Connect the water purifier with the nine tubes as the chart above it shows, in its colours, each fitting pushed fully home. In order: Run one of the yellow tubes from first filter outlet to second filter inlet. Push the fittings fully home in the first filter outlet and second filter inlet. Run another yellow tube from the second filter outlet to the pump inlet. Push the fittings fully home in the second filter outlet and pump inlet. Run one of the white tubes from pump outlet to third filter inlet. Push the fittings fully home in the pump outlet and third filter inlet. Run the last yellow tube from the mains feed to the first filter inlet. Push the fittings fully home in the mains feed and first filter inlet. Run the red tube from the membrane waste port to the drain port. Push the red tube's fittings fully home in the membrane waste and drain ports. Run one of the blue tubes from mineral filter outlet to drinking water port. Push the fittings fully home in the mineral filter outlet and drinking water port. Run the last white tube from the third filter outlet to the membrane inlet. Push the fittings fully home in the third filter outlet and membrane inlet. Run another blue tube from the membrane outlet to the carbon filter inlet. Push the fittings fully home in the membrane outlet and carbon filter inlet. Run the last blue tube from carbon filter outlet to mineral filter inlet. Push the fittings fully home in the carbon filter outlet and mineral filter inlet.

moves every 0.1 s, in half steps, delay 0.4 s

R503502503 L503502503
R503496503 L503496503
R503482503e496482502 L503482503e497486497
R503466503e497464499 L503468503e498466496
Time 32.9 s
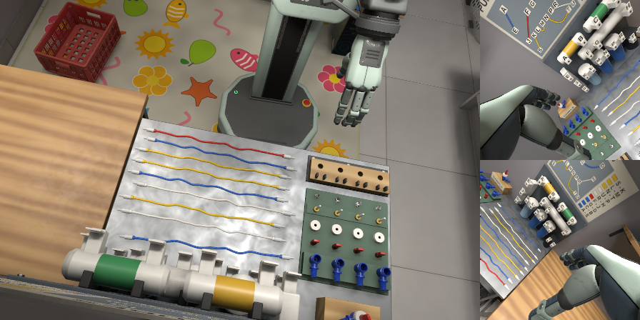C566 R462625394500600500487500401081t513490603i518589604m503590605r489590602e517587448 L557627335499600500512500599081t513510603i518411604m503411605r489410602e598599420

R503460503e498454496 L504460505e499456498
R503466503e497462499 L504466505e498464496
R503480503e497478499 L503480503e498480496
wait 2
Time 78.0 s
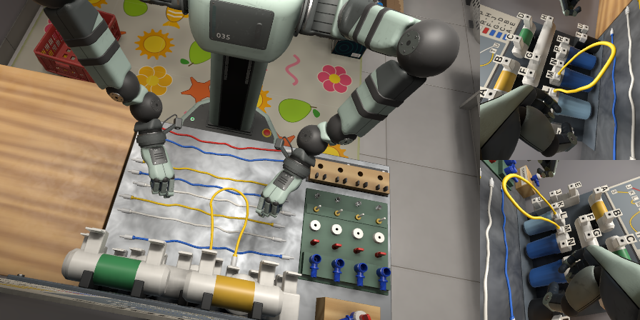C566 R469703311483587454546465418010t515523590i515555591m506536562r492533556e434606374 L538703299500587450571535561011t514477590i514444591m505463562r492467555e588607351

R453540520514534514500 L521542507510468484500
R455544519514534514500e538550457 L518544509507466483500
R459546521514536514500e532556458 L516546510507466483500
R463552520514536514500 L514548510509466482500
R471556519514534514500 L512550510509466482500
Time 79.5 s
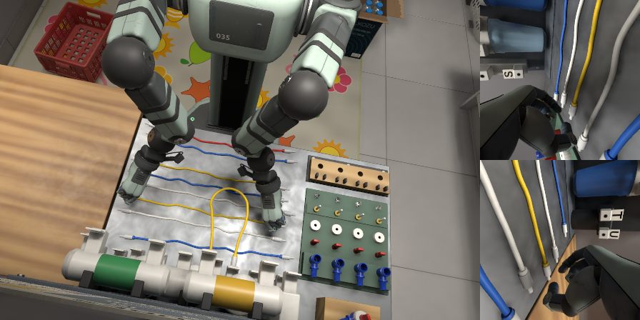C566 R443736322444582508483498401010t515523590i515555591m506536562r492533556e463632354 L550735304556582489516503599011t514477590i514444591m506463562r492467555e543633343

R503500506
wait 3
Lt501495504
hold
Lt500496504
Lt500499503
Lt499500503
hold
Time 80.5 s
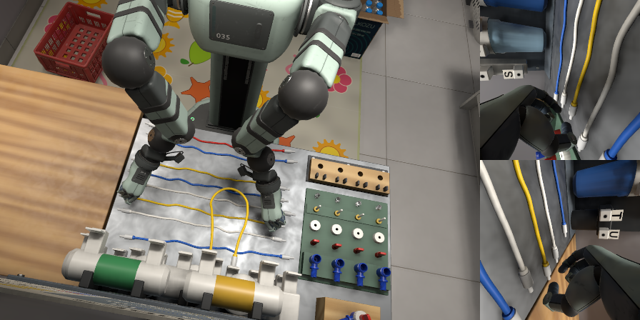C566 R443736322443582507484498401010t515523590i515555591m506536562r492533556e463632354 L550735304556582488516503599010t514476591i514444591m506463562r492467555e543633343

Lt499501502
Lt500501502
Lt500502502
Lt500502502
Lt500502502
Lt499502502
hold
Lt499501502
Lt500501501
Lt501500500
L501500508t501500500
Lt500501500e513514492
L501502506t499501500
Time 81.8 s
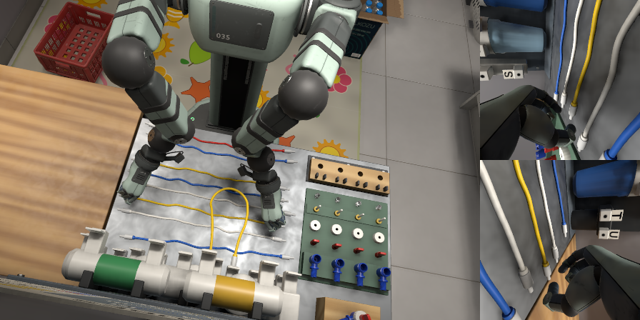C566 R443736322444582507484498401010t515523590i515555591m506536562r492533556e463632354 L550735304556582488516503599011t513477602i514444591m506463562r492467555e543633343

Lt499501500
Rt501505504 Lt500500501
hold
Rt500504504i500500501 Lt500499500
Rt499501503 Lt500501500
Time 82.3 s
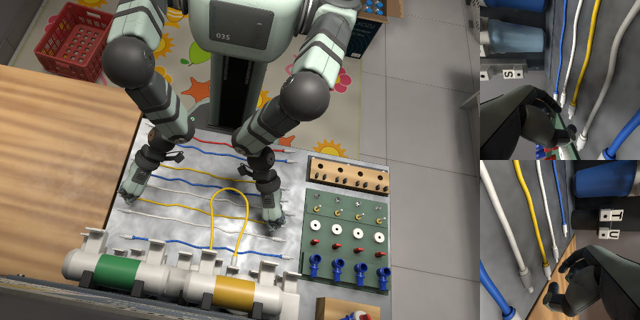C566 R443736322444582507484498401010t515523590i515555591m506536562r492533556e463632354 L550736304556582488516503599012t513478602i514444591m506463562r492467555e543633342

Rt499500503 Lt500501500
hold
Rt500499503
hold
Rt500498503
Rt499498502
Rt499498502
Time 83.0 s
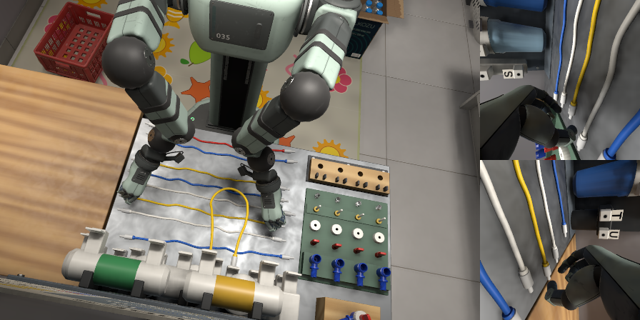C566 R443736322444582507484498401007t514526599i515555592m506536562r492533556e463632354 L550736304556582488516503599013t513479603i514444591m506463562r492467555e544633342

Rt499498502 Lt500499500
hold
R505502515497500496500t500498502 L501500516499500504500t499500500
R511500531490502487500t500499501 L503498534496500515500
R514502538487502482500 L502502540495500521500t500501500
R512508537489500483500 L502512536495500519500
R508516527492500491500 L500518528498500511500
R505520519t500499500 L503518522t500499500
R505514517 L503512520
R505506515 L503504518t500500501
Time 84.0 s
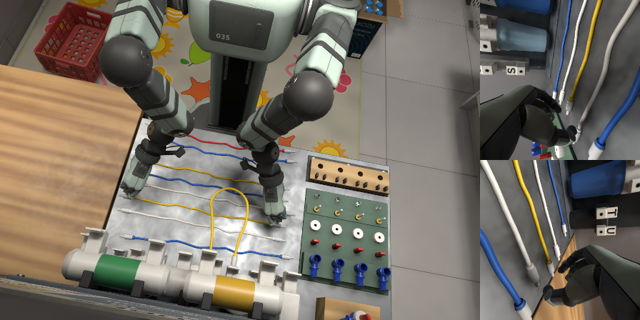C566 R445736326450587503483493402011t513522603i515555592m506536562r492533556e462631354 L550735308549586486516506598013t513479603i514444591m506463562r492467555e545632342

R504494510 L501492508
R502484498 L500482490t500501500
R504482475 L499482468t500501500
R509490452t500499501 L496492448t500501500
R510502452 L498506452
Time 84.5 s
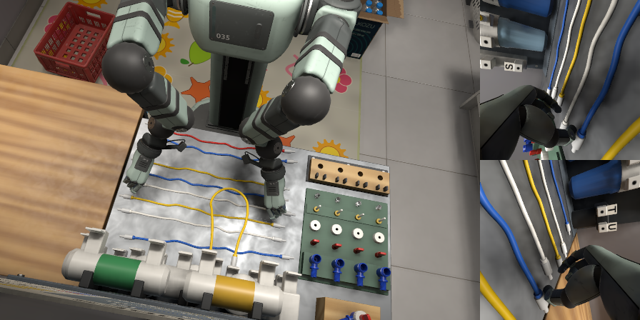C566 R446739330454589500483491402012t513522603i515555592m506536562r492533556e462635354 L551739312545588485516508598012t513478603i514444591m506463562r492467555e544635342

R507514470 L500518474
R505518495 L500520500
R504514514t500499500 L501512520
R503508520 L502504526
R503502518 L503500522
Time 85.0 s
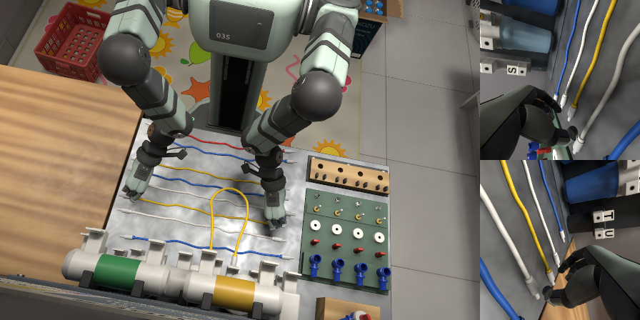C566 R447736321453588500483491402013t513520604i515555592m506536562r492533556e461631354 L550736303545588485516508598014t513480604i514444591m505463562r492467555e549631341

R502494510e484504501 L502494512
R502484502 L500484502
R500482500 L500482498t500501500
L500490502
hold
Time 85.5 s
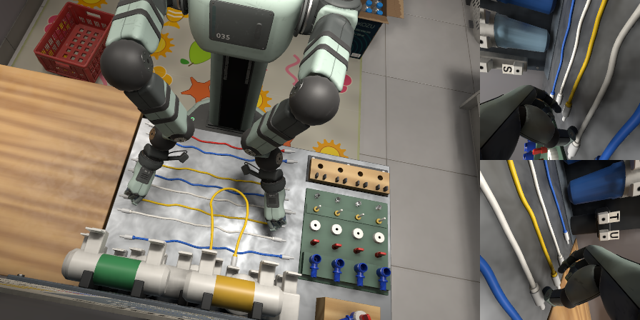C566 R448739322453588500483491402014t513520604i515555592m506536562r492533556e462634354 L550738305545588485516508598014t513480604i514444591m506463562r492467555e548633341

hold
hold
R499502504t500484498 L499502504500498498500t500516498
R496504503503502504500t500485492 L498504502499498496500t500515492
R492506499505502507500t500492488 L498506500501500492500t500508488
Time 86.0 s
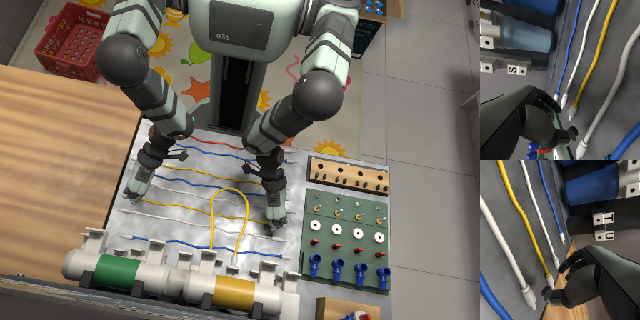C566 R448736321453589500483491402014t513519604i515555592m506536562r492533556e460631355 L550735304545588485516508598015t513481604i514444591m506463562r492467555e549630341

R488506498506500509500t500503489 L499506496502500489500t500497489
R488506498506500511500t500508493 L499506496504498487500t500492493
R488506500508502511500t501509497 L497506496502498488500t501491497
R488508500506502509500t501509499 L498508498502500489500t501490499
R490512500505500507500t501505500 L498512500503500491500t500496500
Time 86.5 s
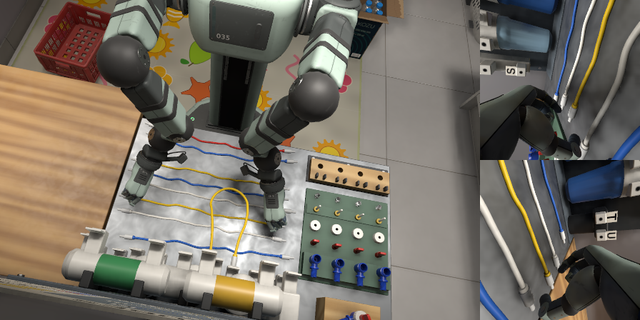C566 R447736320451587502482492402026t513507597i515555592m506536562r492533556e461632354 L550736303547587486516507598027t513493597i514444591m505463562r492467555e547632341

R496518503503500506500t500504500 L500518502t500496500
R499524504t500503500 L501524504t500497500
R501522506t500500499i500499499 L501522504t500499500
R501518506t500503499i501495498m500500499r500501498 L501516504t501497499i501505499m500500499r500500499
Rt500502500i500501500m500501500r500501500 L501510506t501500500i500501500m500501500r500499500
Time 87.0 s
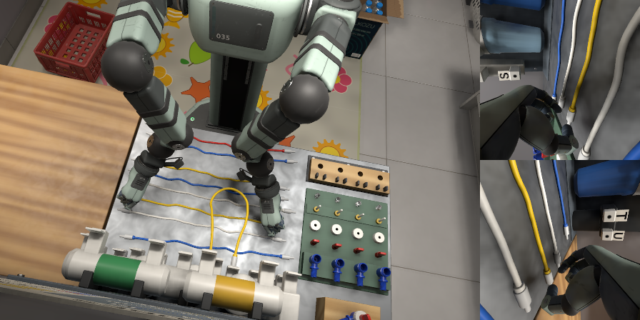C566 R443739319444582507483497402014t514520591i515555592m506536562r492533556e462634354 L550738301556582489516503599014t514480591i514444591m506463562r492467555e544635342

Rt500502500i500499500 L501504506t500498500i500502500
Ri499503501m500500501r500500501 Li499498501m500500501r500500501
Lt500499500
Li500498500
hold
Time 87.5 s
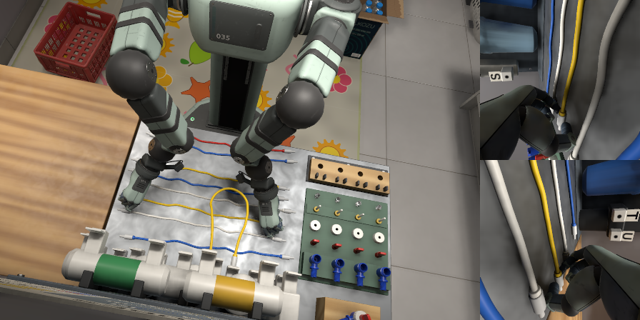C566 R443743319443582507483497402010t514523590i515554591m506537562r492534555e463639353 L550742301556582489516503599010t514477590i515446591m506464562r492466555e543639342

hold
hold
R501502504t500503501i500496500 L501504504t500497500i500503500
R500504502t501504501i501495500 L503506504t500495500i500505500
Ri501495500
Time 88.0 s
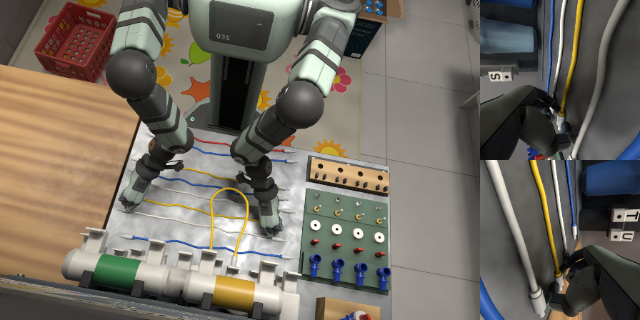C566 R443743319443582507483497402010t514524590i514556592m506536562r492534555e463639353 L550742301556582489516503599010t514476590i515444591m506463563r492466556e543639342

Ri501495500 L501504504i501505500
R501506506t500502500i500495500 Li501505500
Rt500498500i500499500 Lt501501499i501502499m500500499
Rt501504497i501495497m500500499r500500499 Lt501494496i501507496m500500497r500500498
Rt502510494i502490493m500500497r500500497 Lt502488493i502512493
Rt502514492i503487491 Lt502487493i502512493m500500497r500500497
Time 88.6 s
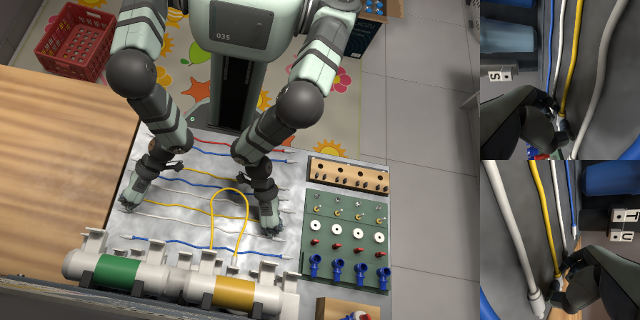C566 R442743319443582507483497402004t514527591i515551592m506536562r492534555e463639353 L550742301556582488516503599004t514472590i515449591m506463563r492466556e543639341

R501502506t502513493i503487492m500500497 L501502506t503485493i503514493m500500497
R501490506t502515493i503486492m500500497r500500498 L501490506t502485493r500500498
R501476506r500500498 L501478508m500500497r500500498
R501466506t501511495i502489495m500500497r500500498 L503466506t502487493i503512493r500500498
R499466506t501506497i501494497r500500498 L503466506t502491496i502508496m500500497r500500498
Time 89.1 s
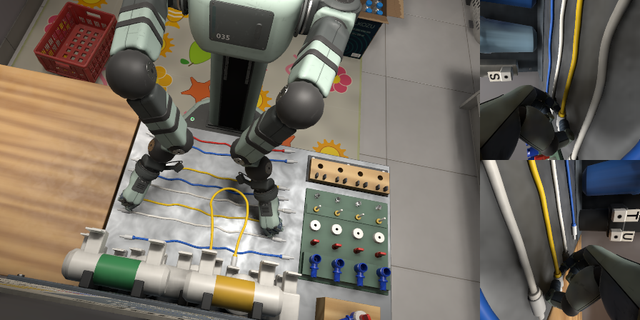C566 R442743318443582507483497402003t514528589i515549591m506536560r492534553e463639353 L550742300556582488516503599002t514472589i516451591m506463560r492466554e543640341

R499472506m500500497r500500498 L503472504t501494497i501506497r500500498
R501482506r500500498 L503482504m500500498r500500498
R501492504r500501498 L501492506m500499498r500499498
R501498504m500501499 L501498506
hold
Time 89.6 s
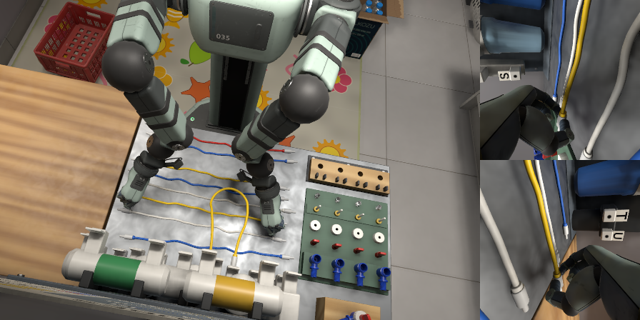C566 R442737319443582507483497402003t514528590i515549591m506536556r492534550e462633354 L550736301556582489516503599002t514472590i515451591m506463555r492466550e544634342

hold
Rm500501499r500501499 Lr500499499
Le515520490
Le528526483
Le534526482
R503500516 L505500515e528524485
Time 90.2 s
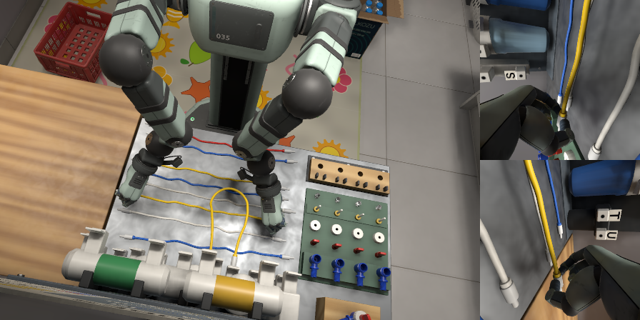C566 R442734319443582507483497402003t515527590i515549591m506537553r492535548e462631355 L550734301556582489516503599003t515472590i515451592m506462553r492465548e544631343

R505498534 L505498534e515516492
R510492559500498500500 L508494560500502500500e496504501
R513488583500496500500 L511488583500506500500e475492510
R514480587500488498500 L512480587500512502500e472480515
R512476575499478496500 L508472576501522504500e488474512
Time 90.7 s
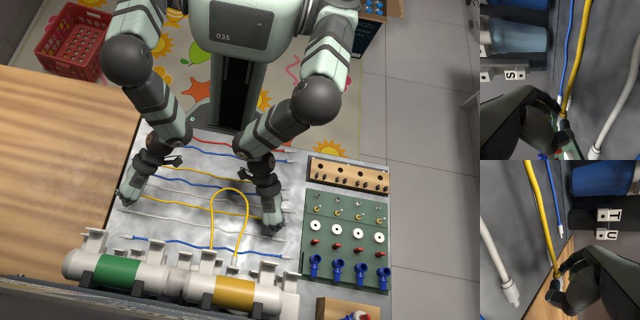C566 R442734319443582507483497402004t515527590i515549591m506538553r492536547e462631355 L550734301556582489516503599003t515472590i515451592m506462553r492464547e549633340

R509470555499470496500t500507497i501493496 L497466557501530506500
R506466539497466494500t500506498i501494497 L486460541501534506500
R505462530499464492500 L477456532501536506500
R503462522499464492500e389436538 L470454527499536508500
R505464515497466492500t501506497e362430559 L467456523499532508500
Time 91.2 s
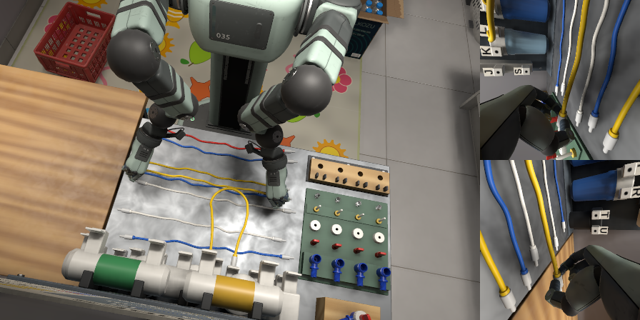C566 R445731335444583503490497401004t515527590i515549591m506538553r492536547e466628355 L552730317554583485523503597003t515472590i515451592m506462553r492464547e543629344

R506470509495472495500t501507497i502493496e346444573 L471462521501526506500
R505472503495478497500t501509496i502491495e340470586 L475470518501522504500
R504472501497478496500t501510495i502490494e342494598 L472472517499522504500
R506472497497474494500t501512494i501489493e345518610 L468468515499526506500
R505470495497470492500t502513493i502487492e368534610 L459464513501528506500e652490490
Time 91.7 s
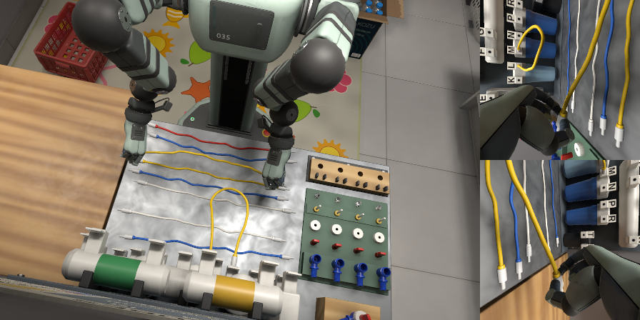C566 R445721340451586485522496402003t514528590i515549591m506538553r492536547e451614363 L547718323541586469552505585003t515472590i515451592m506462553r492464547e546616348

R503466493497466492500t502514493i500486491e403532603 L455458507501530506500t500493497i501507496e667510493
R505462493497464492500 L452452506499534508500t500494497e664524500
R504464487495462495500 L452448504497536509500t501493497e647536507
R503468481495462495500t503513493 L448452494497536509500t501491496i502509495
R502476473497462492500 L443460483499536506500t501493497i502508496
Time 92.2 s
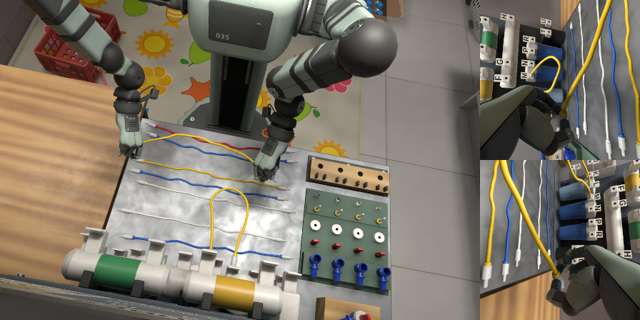C566 R445712339460587472544492411002t513529589i519548591m506538553r492536547e412612390 L538708324528587460572508569003t515472590i515451592m506462553r492464547e566606349

R503484465497462492500t503511495i502487492 L439466475501538506500t501491496i502509495
R506494461497462494500t503513494i502487491 L438472469501538508500t501490495i501510494
R511500456497462494500t503512494i502488492 L440480465499538508500t502488494i502511493
R516506451497462492500t502507497i502492495 L442486465499538508500t502487493i503512492
R520512450497462492500t502508496i502491494 L441492463499540508500t502485492i503514491
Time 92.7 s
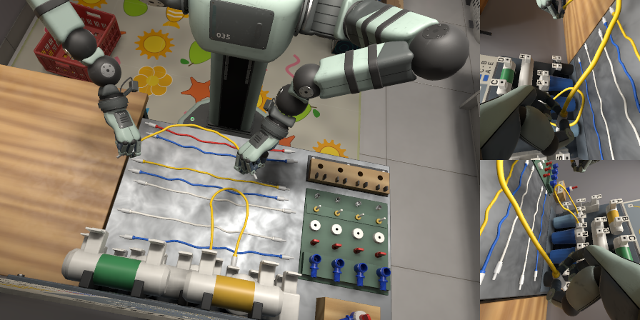C566 R447704334478588458571485431002t513529589i516548592m506538553r492536547e401615410 L524695321509588453589514543003t514472590i516451591m506462553r492464547e596610352

R522516450497462492500t502510495i502489493 L439494463499538508500
R524520448497462492500t502512494i502488492 L439498461499538508500i503515491
R519524444499468494500t502510495i502490493 L444504456499532506500t503485492
R510530438499476496500t502512494i502488492 L453516447501524506500
R503532441498484498500t502513493i503487491 L467524447501514504500
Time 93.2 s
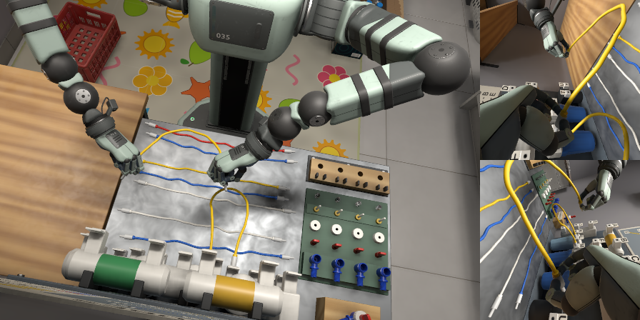C566 R450704322497588452587479456003t514528590i516548592m506538553r492536547e402618401 L509690313489588454597520514002t514471590i515451591m506462553r492464547e601618349

R499532454t502514493 L481528455500508502500e453552469
R498520472i502486491 L492522473
Rt501512494i502488493
R501500504t501507497i501492496 Lt503487493i502513491
Rt501505498i501494497 Lt502491497i501509495r499499499
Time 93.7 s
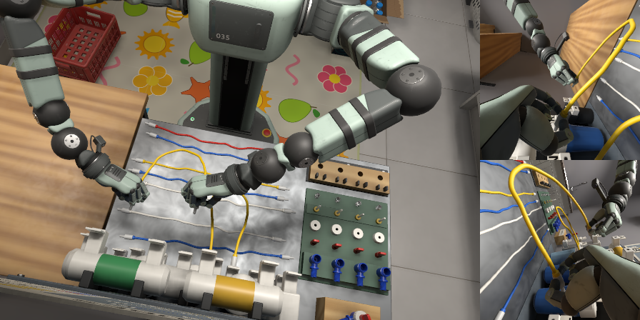C566 R455711304515587453595474484003t515528590i516548591m506538553r492536547e409627382 L493692298471587460596525486002t513471590i516452592m506462553r492464547e590625342

Lt502494498i501507496
L502502502
R500500502500500500500i500494496 L502502502t502493497
R500498502 L502502502
L502502502
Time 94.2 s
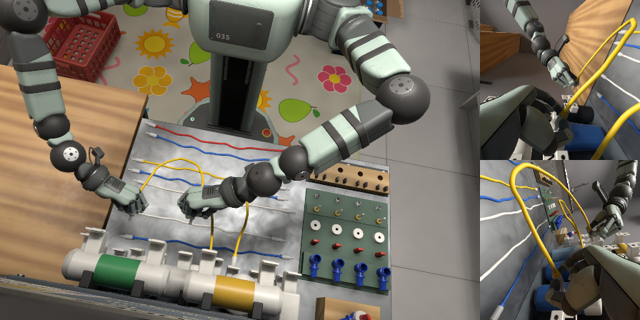C566 R454714300516586452595474484003t515528590i515548591m506538553r492536547e411631379 L492694294470587460595526484002t514471590i516452592m506462553r492464547e588628341

hold
hold
R501500504 L503500504
R500502502500500500500 L502500502
R499506496 L503506493500498500500
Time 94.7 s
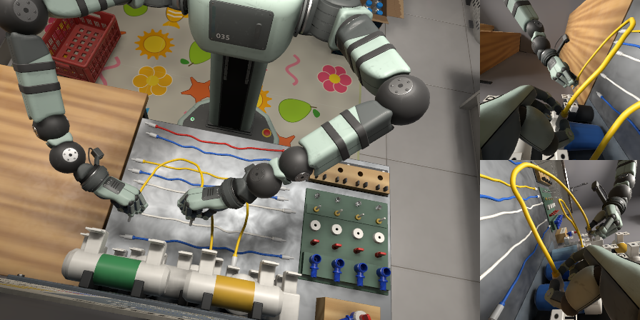C566 R454714300516587452595474484003t515527590i515548591m506538553r492536547e411631379 L492695294470587460595526484002t514472590i516452592m506462553r491463546e588629341

R498510486502498500500 L501512484502498500500
R496518472504496499500 L500520472506498499500
R492524465504496499500 L500524462506498499500
R493524467504496499500t500507497 L500524460506498499500
R496518472 L500520464504498499500
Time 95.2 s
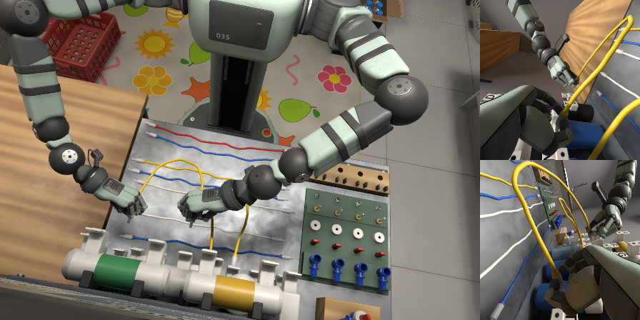C566 R454715298516587453595474484003t515527590i515548591m506538553r492536547e411632378 L492695292471587460596526485002t514472590i516452592m506462553r491463546e587629340

R498510478t500506498i501494497 L498512474502498500500
R499502484 L499504482
R500498490 L500502490
R503498493 L501502494
L502502498
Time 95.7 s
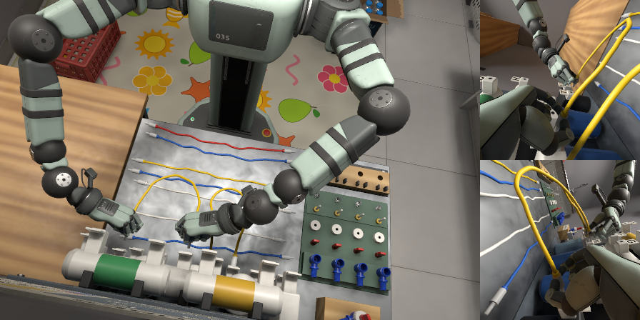C566 R451720289518588456595473486003t515527590i515548591m506538553r492536547e416641372 L491701282472589464596525488002t514472590i516452592m506462553r491463546e581634338

hold
hold
hold
hold
hold
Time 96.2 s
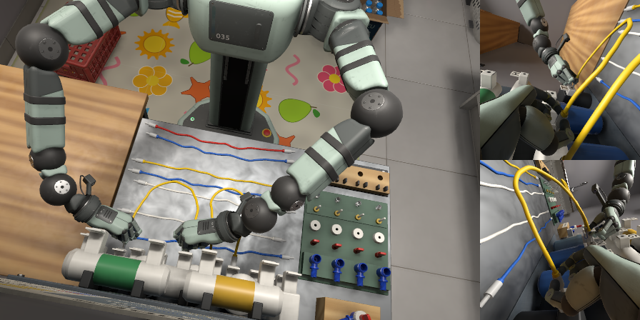C566 R451721286518588456595473486003t515527590i515548591m506538553r492536547e418644370 L491701278472589464596525488002t514472590i516452592m506462553r491463546e578636337

L503498506
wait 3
R503496506 L503502504
L502502502t503493497
R503496504 L502502502
R503496504 L502502502
R504496501 L502502500
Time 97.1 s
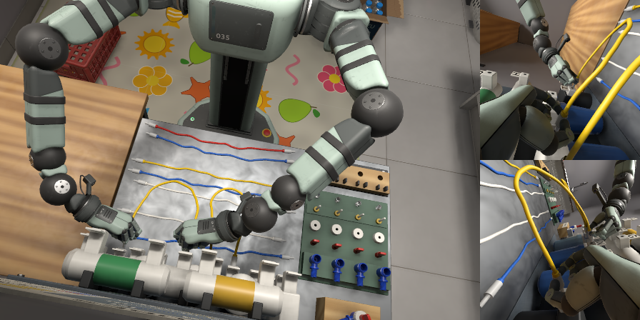C566 R451721286518588456595473486003t515527590i515548591m506538553r492536547e418644370 L491701279472589464596525488002t514472590i516452592m506462553r491463546e579635337

R504498499 L502502498
R502498500 L502500498
R502498502 L502500498
Li501508495r500500501
Lt500490496i501509494
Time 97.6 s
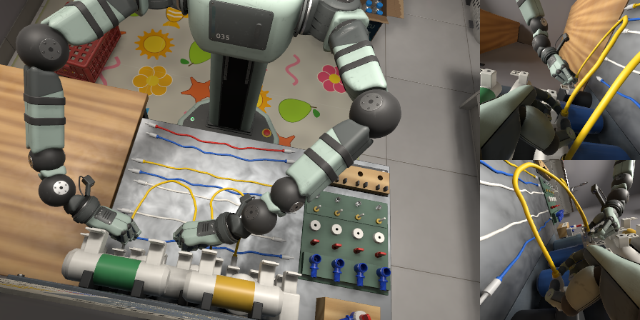C566 R451720285518588456595473486003t515527590i515548591m506538553r492536547e418644369 L490701277472589464596525488003t516472590i516452592m506462553r491463546e578636337

Lt500489495i501511493
Lt500487494i502512492
Lt500486493i501513491
Lt501484492i501514490
Li502514491
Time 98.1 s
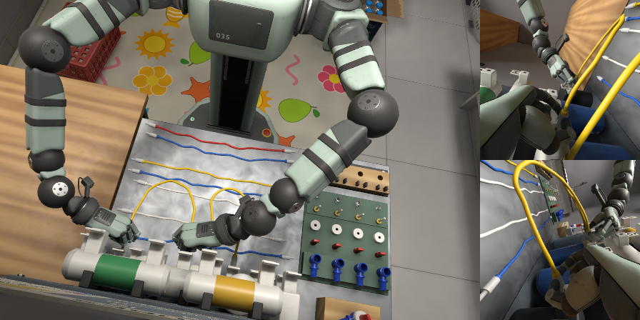C566 R450720284518588456595473486003t515527590i515548591m506538553r492536547e418645369 L490701277472589464596525488002t517472590i516452591m506462553r491463547e577636337

hold
hold
R505498503 L506502501
R504498501498500500500 L507502503
R504496497t500507497i501493496 L507502505
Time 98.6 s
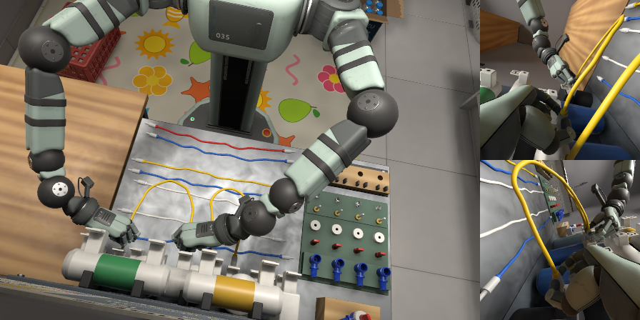C566 R450720284518588456595473486003t515527590i515548591m506538553r492536547e418645369 L490701277472589464596525488002t517472590i515452591m506462553r491463547e577636337

R501496496t501509496i502492495
R499496494498500502500t500510495i502490494 L503500508t499489495i502511494
R499496494t500512495i502489494 L502500510t499493497i502507496r500500499
Rt500513494i502488493 Li501507496
R503498504t500514493i502486492 L503500506
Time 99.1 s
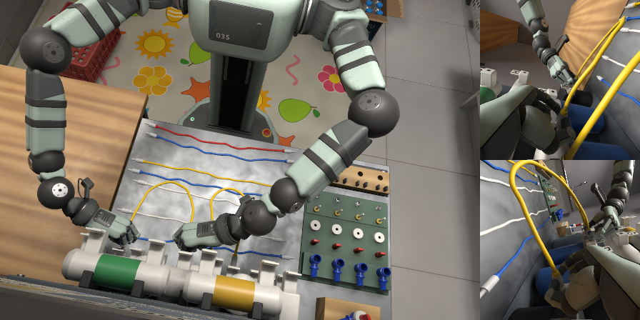C566 R450720283519588456595473486003t515527590i515548591m506538553r492536547e419646369 L490701277472589464596525488002t517471590i515452591m506462553r491463547e577636337

R505498507 L501498506
R506498509i503486491
hold
R506496509 L503500508
Rt500510495i502490493
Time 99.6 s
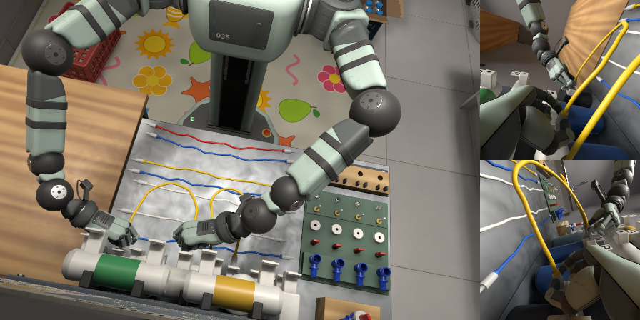C566 R450720282518588455595473486003t515528590i516548591m506538553r492536547e419647368 L490701278472589464596525488002t515472590i517452591m506462553r491463546e578636337

Rt500505498i501494496 L503500506
hold
Rt501507497i500493496
R507496507t501506498i501494497
R507496507
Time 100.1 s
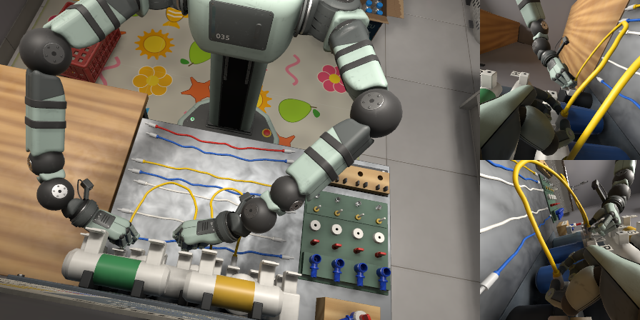C566 R450720283518588455595474486003t515528590i517548591m506538553r492536547e419646368 L490701278472589464596525488002t515472590i516452591m506462553r491463546e578635337

hold
hold
hold
L505502505
hold
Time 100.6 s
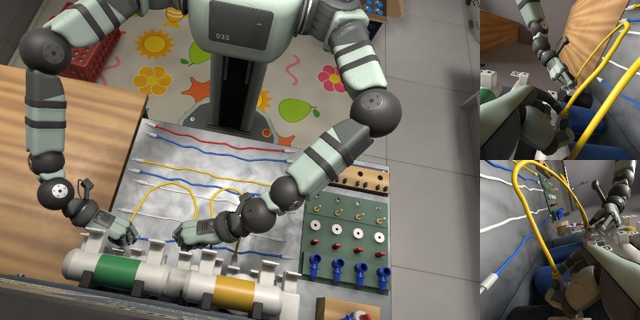C566 R450720283518588455595473486003t515527590i515548591m506538553r492536547e419646368 L490701278472589464596525488002t515472590i516452591m506462553r491463546e578635337

L507502505
L505502503
L504502499
L502502498
L502500498
L502500500
hold
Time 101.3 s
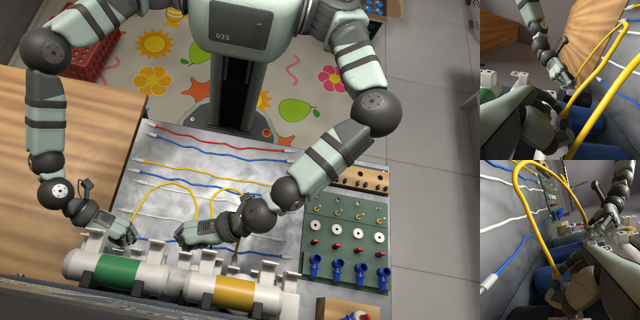C566 R450720283518588455595473486003t515527590i515548591m506538553r492536547e419646368 L491701278472589464596525488002t515472590i516452591m506462553r491463546e578635337

L505500503
hold
hold
hold
L504500501498498500500
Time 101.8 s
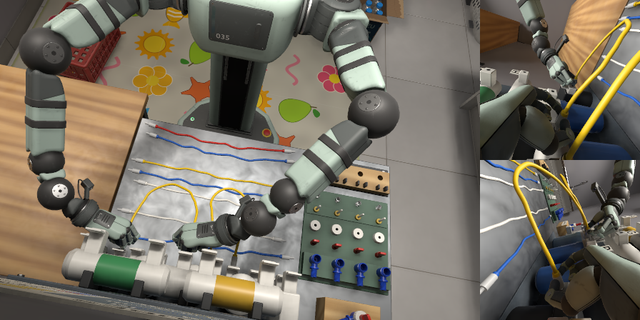C566 R450720283518588455595473486003t515527590i515548591m506538553r492536547e419646368 L490702277472589464596525488002t515472590i516452591m506462553r491463546e577636337

L504498499496498501500
L504498497
L505500493t502491496i500509495r500500501
L507500491t502489495i501510494
Rt500507497i501493496 L506500489t502488494i502512493
Rt500509496i502492495 L507500493t502487494i503513492
